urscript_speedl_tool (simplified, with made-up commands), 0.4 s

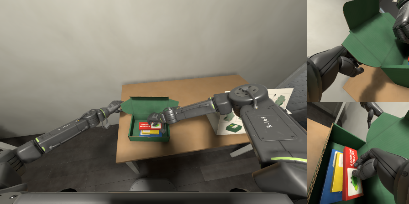R -8 601 332, -8 100 4, -86 -9 50, 10, tips 12 28 104, 17 50 106, 3 50 106, -10 51 102, -23 52 92. L -190 535 414, 40 79 47, -50 62 -60, 8, tips 13 -29 104, 17 -50 106, 3 -50 105, -11 -50 102, -23 -52 92. Base. Head 0 49. Camera 664, 0 75 66, 100 0 0

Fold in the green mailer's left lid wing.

right: speedl(in_tool([0.000, -0.001, 0.000, 0.00, 0.00, 0.00]), a=5)
right: rq_move(202)
right: set_thumb([0.002, 0.003, 0.000])
right: set_index([0.000, 0.000, 0.000])
right: set_middle([0.000, 0.000, 0.000])
right: set_ring([0.000, 0.000, 0.000])
right: set_little([0.000, 0.000, 0.000])
left: speedl(in_tool([0.093, -0.009, -0.040, 0.00, 0.00, 0.00]), a=5)
left: rq_move(224)
left: set_thumb([0.000, 0.000, 0.000])
left: set_index([0.000, 0.000, 0.000])
left: set_middle([0.000, 0.000, 0.000])
left: set_ring([0.000, 0.000, 0.000])
left: set_little([0.000, 0.000, 0.000])
set_base([0.000, 0.000, 0.000])
set_head([0.00, 0.00])
